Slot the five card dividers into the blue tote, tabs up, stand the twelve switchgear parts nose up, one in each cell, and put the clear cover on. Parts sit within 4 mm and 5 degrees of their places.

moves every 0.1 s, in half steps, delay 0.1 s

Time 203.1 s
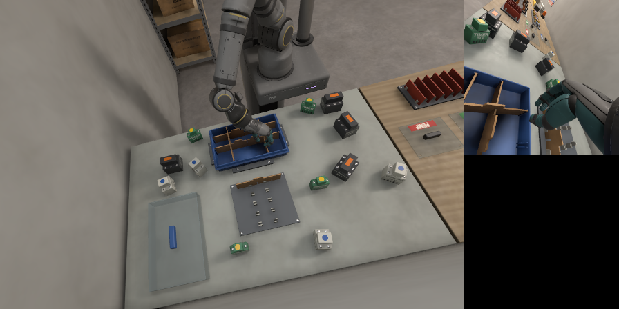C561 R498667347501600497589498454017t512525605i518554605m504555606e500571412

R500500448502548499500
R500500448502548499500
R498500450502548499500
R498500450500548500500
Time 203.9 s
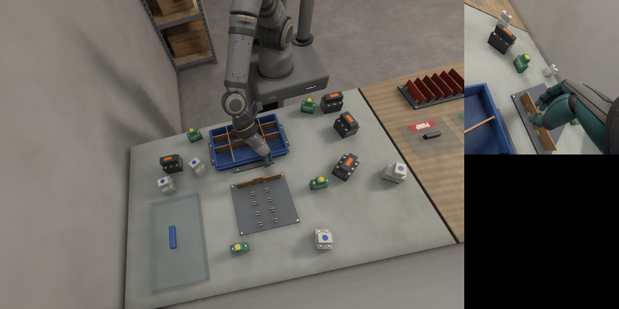C561 R497667330500600498550499414017t512525605i518554605m504555606e502571409

R498502450502548499500
R497508452501546502500
R500524463501536502500
R500538476500526500500
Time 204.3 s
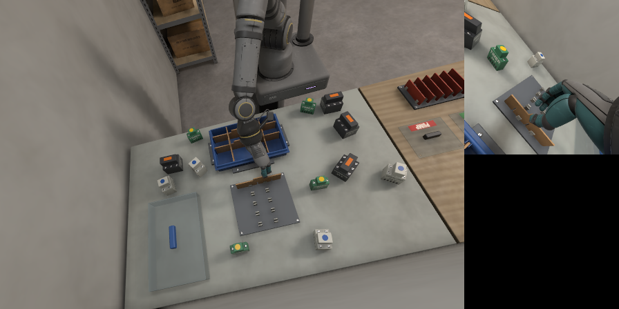C561 R497668322500600500525500403017t512525605i518554605m504555606e505572406

R501534487
hold
R499506498
hold
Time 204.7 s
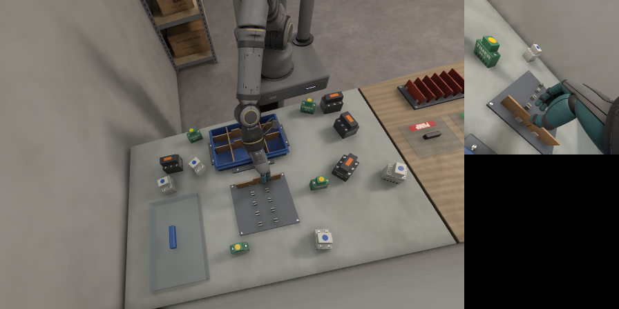C561 R497673320500600500517500401017t512525605i518554605m504555606e504575403

hold
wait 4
R500512497t500506500i500495500m499494499
R500526497501500502500
R499536498i500495500m500494500
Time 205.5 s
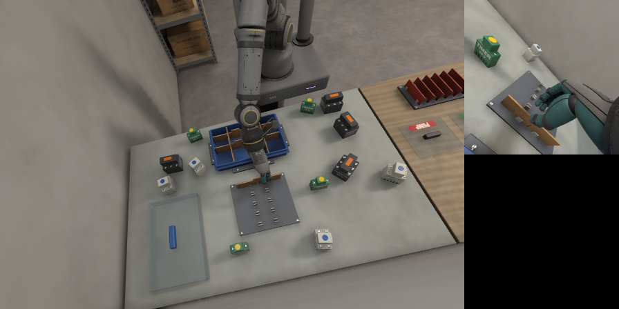C561 R497673320500600500517500401016t512525605i518553605m504554606e504575402

R500538500t500505500i500495500m500495500
R500534500t500505500i500495500m500495500
R500530500t500505500i500495500m500494500e482514489
R500520500t500504500i500495500m500497500
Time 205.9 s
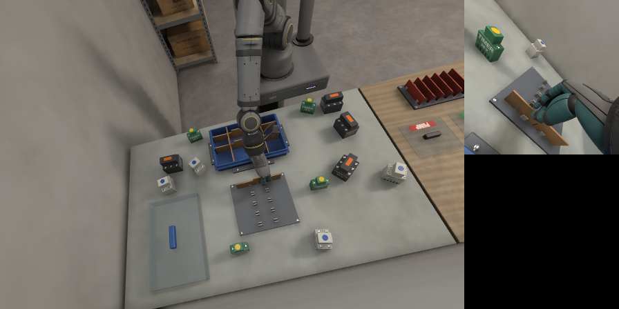C561 R497680320499600500517500401002t513532605i518547606m503546605e500578400

Rt501505498i500498499m500499499
Rt501508497i499497498m500499498
Ri499497497
Rt501511497i500495498m501495499
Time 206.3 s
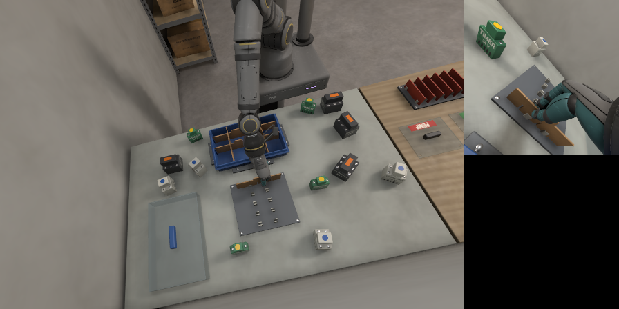C561 R497682320499600500517500401000t512533605i518544606m503545605e499579399

Rt501510497i500494497
hold
hold
hold
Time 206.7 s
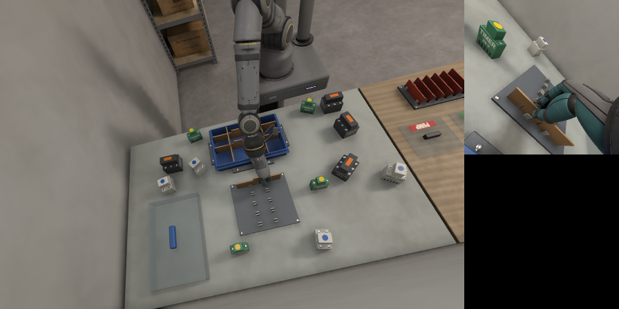C561 R497682320499600500517500401000t512534605i518545606m504545606e499579399

R500498500
R499486498
R499470498
R499442498
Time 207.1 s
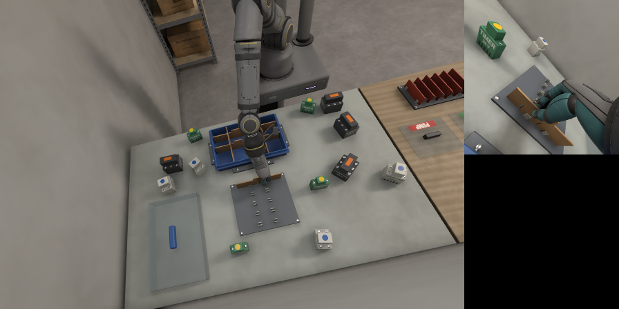C561 R497681320499600500517500401000t512534605i518545606m504545606e499578399

R500420503500498500500
R495408514500488500500
R492412526500476500500
R487440537500464500500
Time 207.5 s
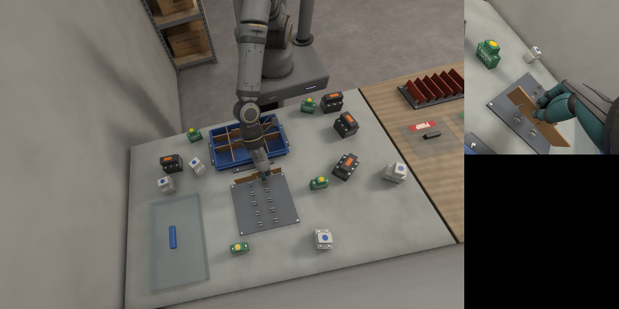C561 R497668321499600500521500402000t513534605i518545606m504545606e506574404

R486468545500456500500
R485490548500452500500
R484498549500450500500
R484500549502450499500t502509497i499494498m500494497
